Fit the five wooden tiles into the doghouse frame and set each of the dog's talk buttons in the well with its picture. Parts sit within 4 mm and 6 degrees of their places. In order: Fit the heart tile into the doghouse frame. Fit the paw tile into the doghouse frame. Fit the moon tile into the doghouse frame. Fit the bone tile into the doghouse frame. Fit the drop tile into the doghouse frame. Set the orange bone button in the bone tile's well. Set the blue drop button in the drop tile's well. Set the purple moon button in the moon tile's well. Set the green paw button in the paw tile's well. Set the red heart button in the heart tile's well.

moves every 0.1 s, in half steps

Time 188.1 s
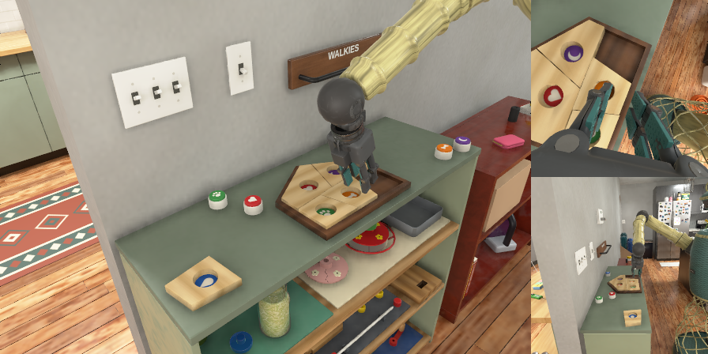C531 R546620446526591532575502434035e624519484

R401498428499438499500e411502456
R399504427499436499500e412508457
R401504428500438500500e419512458
R400506426499438502500e425516458
R399506424499436502500e431518460
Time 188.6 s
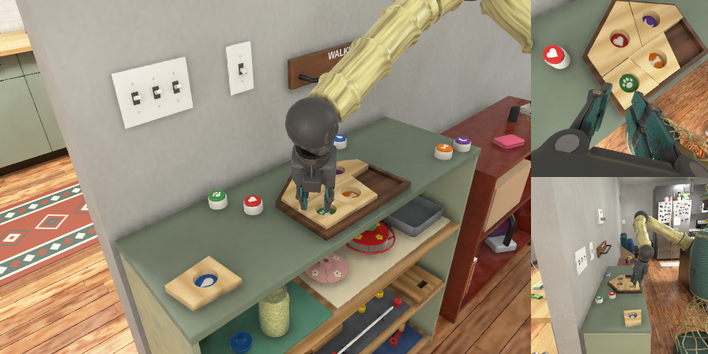C531 R518620426506591541599500486035e601521472

R399504427499436502500e435520462
R399506427499436502500e438524461
R399506424499436502500e441526464
R402504427499438502500e444530467
R408504432500442503500e451530470
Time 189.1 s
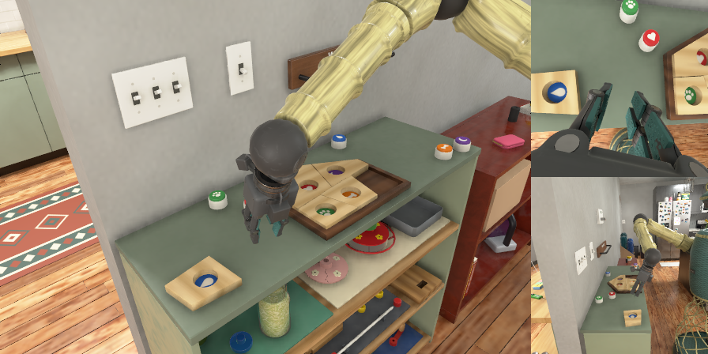C531 R491621406483591537590499544035e584527461

R418506441500448503500e459528474
R433508452499456502500e466528481
R455512466499470502500e477522487
R476518482499484502500e486518495
R491514495
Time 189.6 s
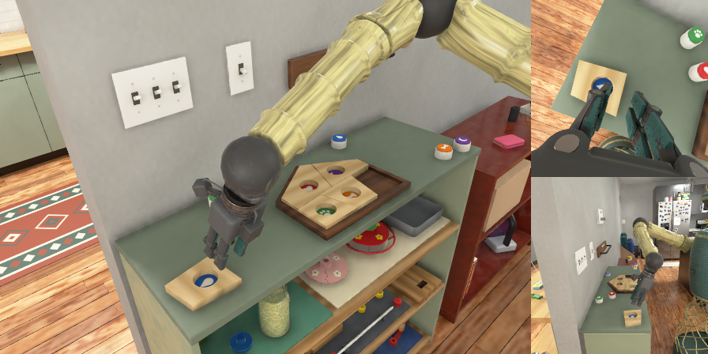C531 R475624394471591529570499572035e575534456

hold
R500502500
hold
hold
R488508511
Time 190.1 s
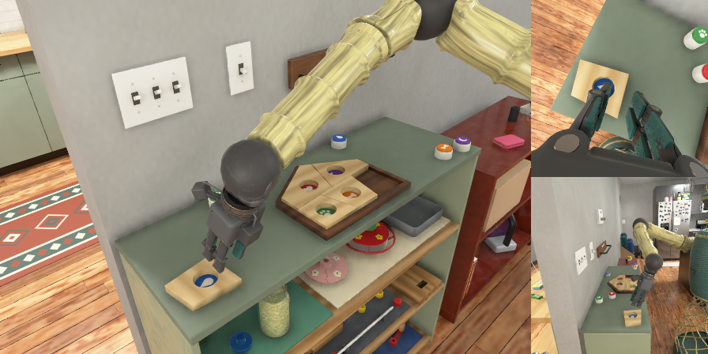C531 R475625394471591528569500572035e575534456

R477518523
R469528529500498500500e492526509
R471532527e489530506
R483532517e492524503
R495528503e493518502
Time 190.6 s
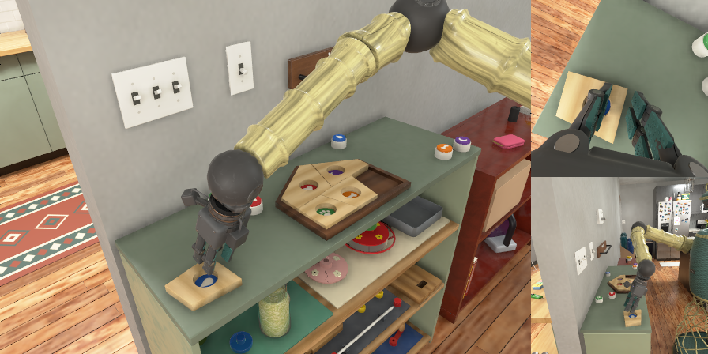C531 R468633400471591528569500573035e573540457

R500518500
R500508500
R500504500
hold
hold
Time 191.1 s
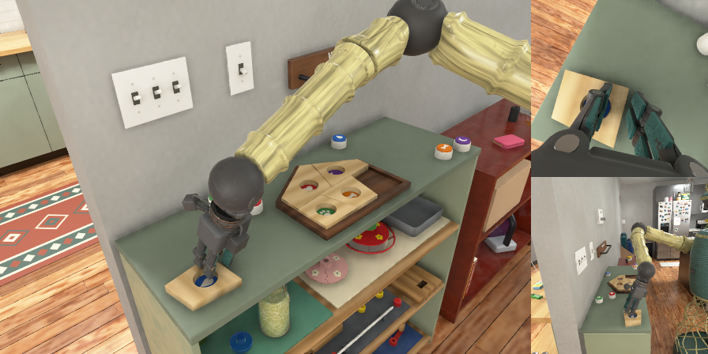C531 R468635400470591528569500573035e572542457

R501498498500500500477
hold
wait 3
R500500500
hold
hold
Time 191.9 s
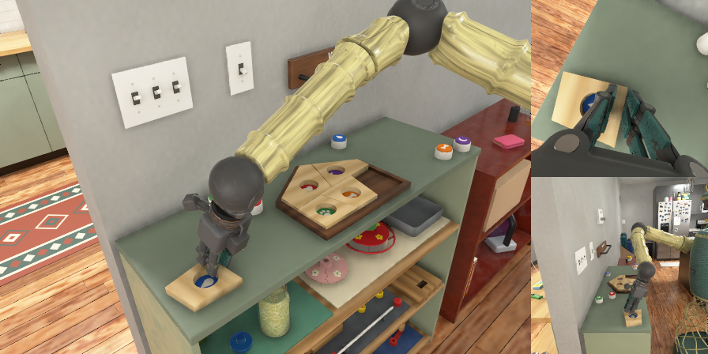C531 R468635400470591528569500573021e572542457

R500478500
R503454503500502500500e514476502
R526434515500512500500e529462512
R553432534500526500500e544452523
R578452550500538500500e553454531
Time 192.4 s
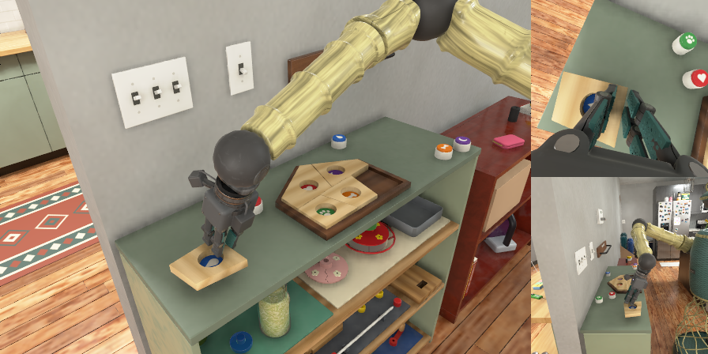C531 R472624403472591530573500568021e578534460

R596482561498546499500e558464537
R603498567500550500500e561468540
R606500567501552498500e562472539
R609500567500552497500e562476539
R606500567500552497500e566478540
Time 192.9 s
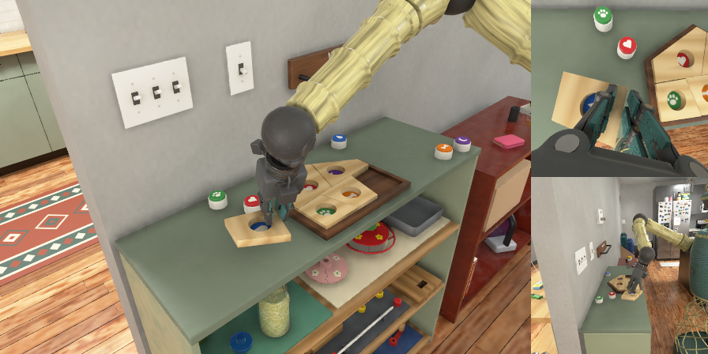C531 R502620421489591539597501526021e595525471

R606500567500552497500e568482541
R608500566500552497500e571486541
R606500567501552498500e576486541
R608502566501550498500e580490539
R608500566500550497500e585492540
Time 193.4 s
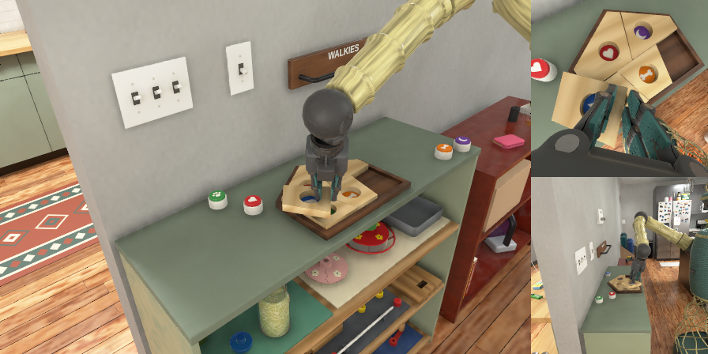C531 R531620440508591540598501478021e616521482

R606498564498552499500e590494540
R605500566500552500500e594498538
R605500566501550498500e597502535
R600500562500548497500e595506531
R593502555500546497500e592508528
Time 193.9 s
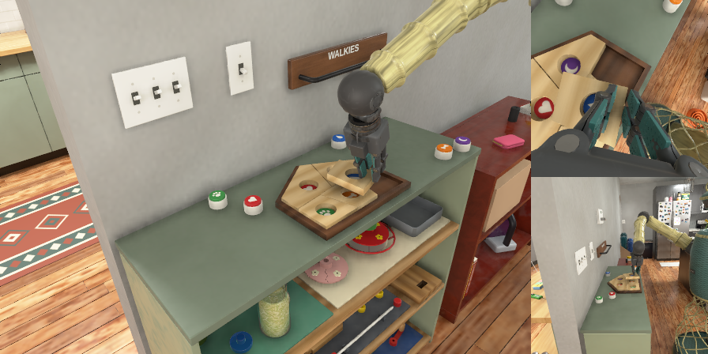C531 R559620457525592531577500437021e642521492

R577504546501538498500e576510522
R559506536501530498500e562510517
R537512522501518498500
R516516509500508500500
R504510501
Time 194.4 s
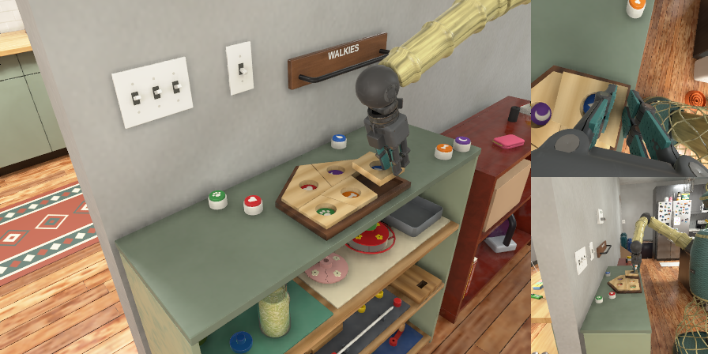C531 R573623466532592524561500420021e656524496

hold
hold
hold
R501506498
R503514497500502500500
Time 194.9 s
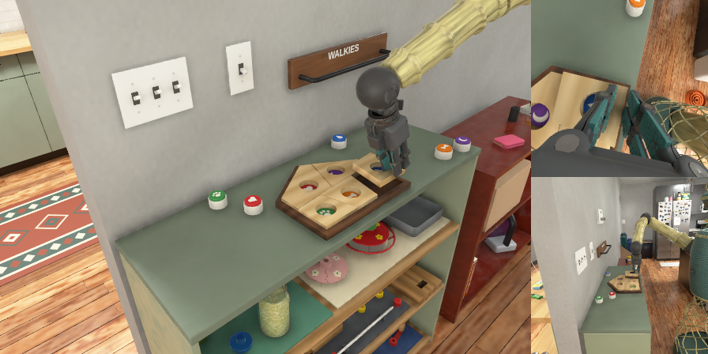C531 R573624466532592524560500420021e656524496

R501518498
R498518499
R498514499
R500512500
R497508500
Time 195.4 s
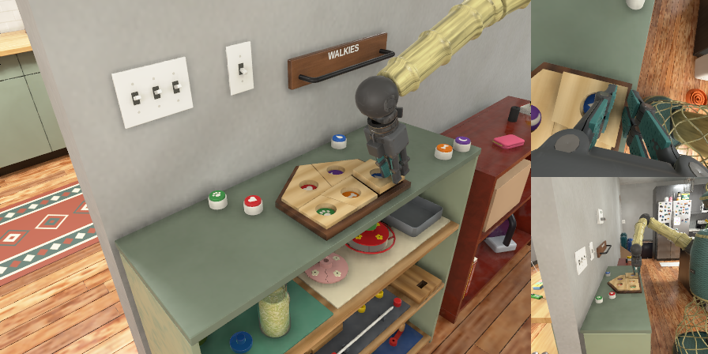C531 R573629466532592524560500420021e654526497

R493506502
R495506503
R499510502e496510505
R501512498502500501500e496510505
R501512498e495508503
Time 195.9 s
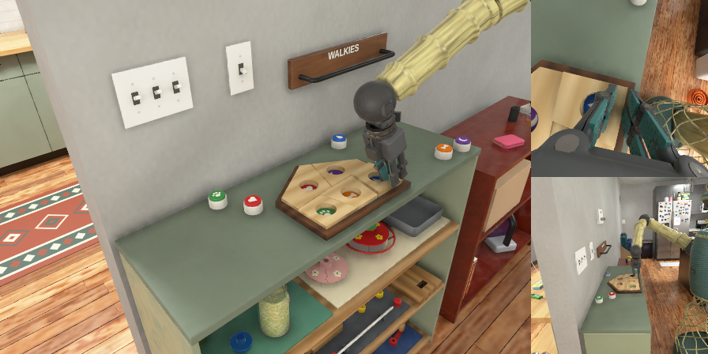C531 R573631466532592524560500420021e653527498

R500508497
R500504497
R500502500
hold
hold
R500502500500500500514
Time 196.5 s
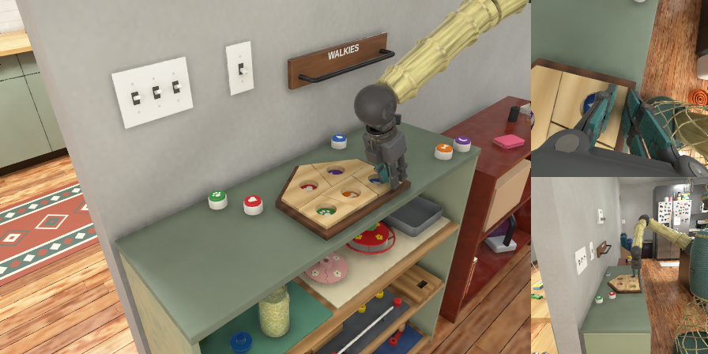C531 R573633466532592524560500420021e652528498

hold
hold
hold
R501488498
R501468498
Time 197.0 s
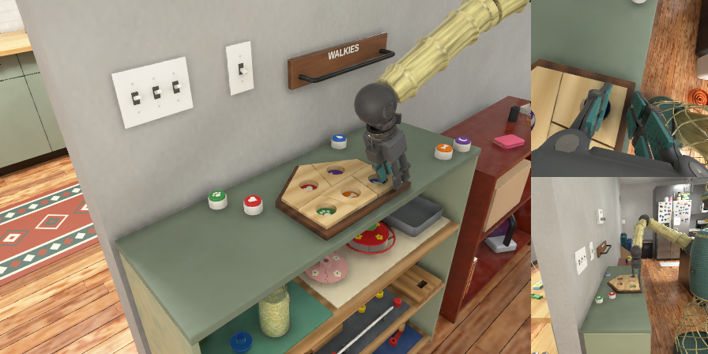C531 R573631466532592524560500420035e653528498

R511448509500496500524e537484495
R530436526497492503500e575490500
R555448546496486505500e611504507
R576476565495482506500e636530516
R586498575492480506500e651554516
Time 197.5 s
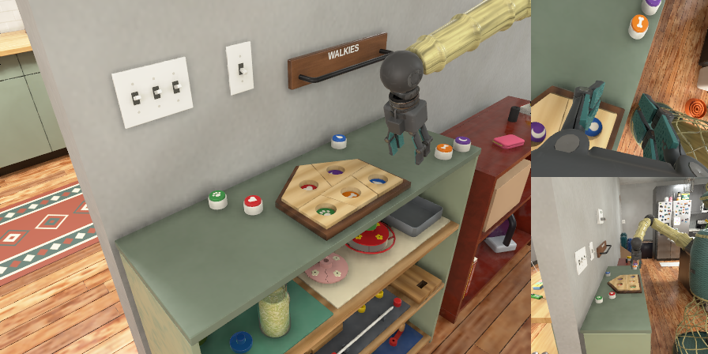C531 R584620475526593524567501426059e677528499

R587504577492478506500e657566510
R587504574493478508500e650574499
R587504574493478508500e647584491
R584504571493478505500e636588484
R578506569493480505500e618586478
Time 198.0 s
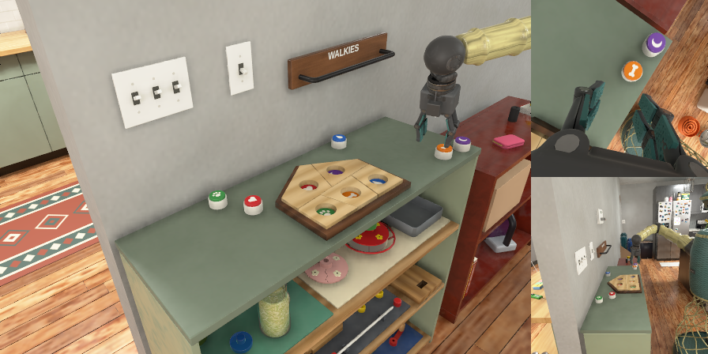C531 R610621498513597520582501443059e718550498

R567506560495482503500e595580477
R554506548496486502500
R536510532497490500500
R518516516
R506514505501498499500
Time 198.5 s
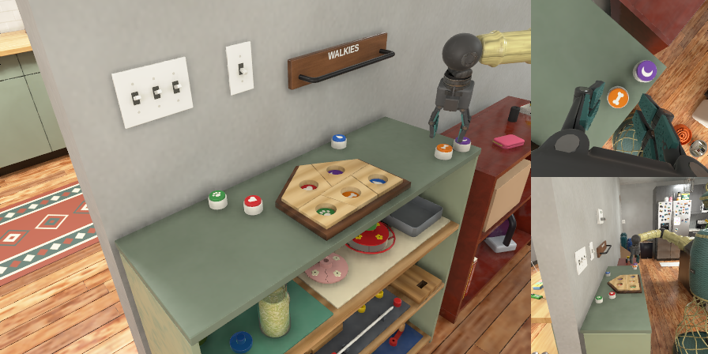C531 R621624508510598518588500452059e735566494

hold
hold
hold
hold
R502510507
R505520512
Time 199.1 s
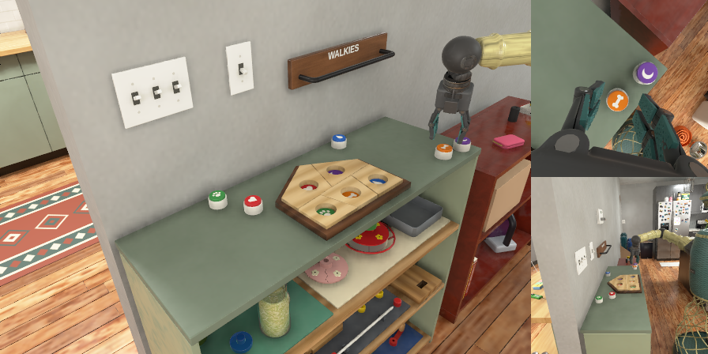C531 R622626509510598519588500452059e736566493

R506530511
R505534507
R503530503
R500522500
R498514499
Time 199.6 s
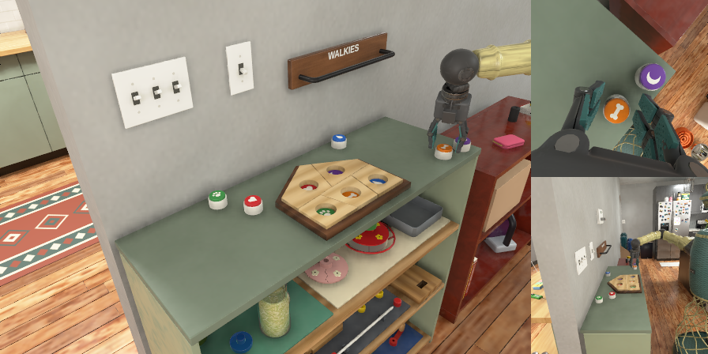C531 R622634511510598518588500452059e736569493

R498508499
hold
hold
R498498499499500502482
hold
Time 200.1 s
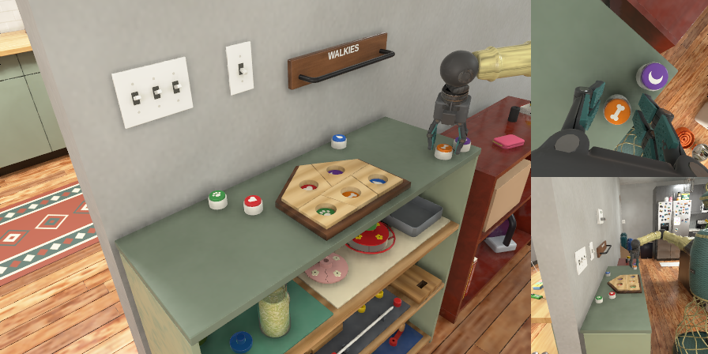C531 R622634510509598518588500452054e737569493

hold
hold
hold
R501500498501500498496
hold
R498500499
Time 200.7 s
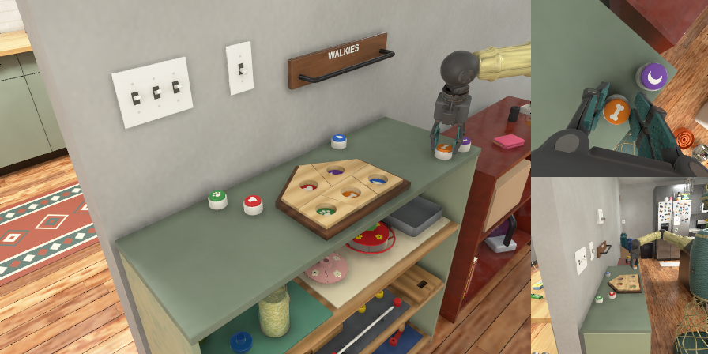C531 R622634510510598518588500452044e737570493

hold
hold
hold
R500478500
R497454497
R478434483499502502500
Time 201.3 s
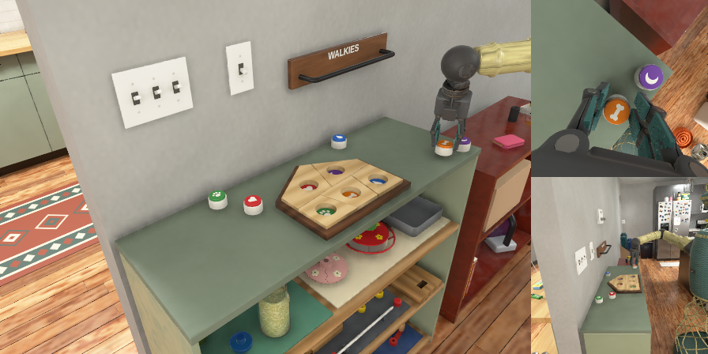C531 R622630510510598518588500452044e737568493

R454430467
R428450452497504500500e430428521
R408478438496504502500e408424526
R399494433495504503500e397424523
R399498433493504505500e392430520
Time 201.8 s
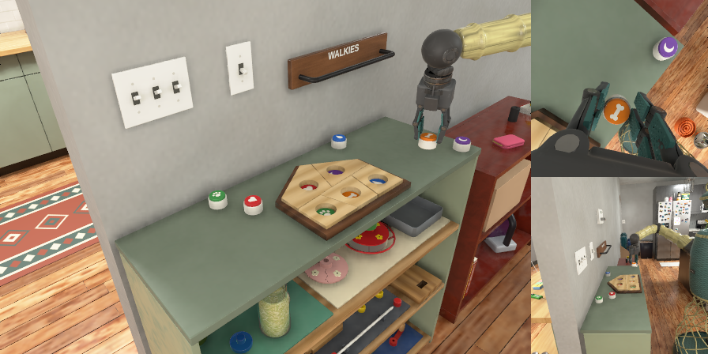C531 R602619497509598516586500449044e716549499

R401498431493504505500e390440515
R401498431495506503500e389448511
R399498433496506505500e387454507
R399500433495504506500e387458501
R401500431493504505500e388464497
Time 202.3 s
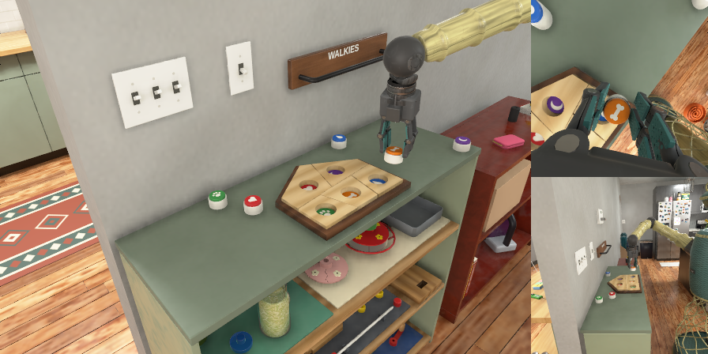C531 R577618480507599511584500445044e684533501

R399498433493504505500e389472493
R404502437496504505500e396478491
R414504443496504505500e403486489
R433514455496504505500e426496493
R454522470
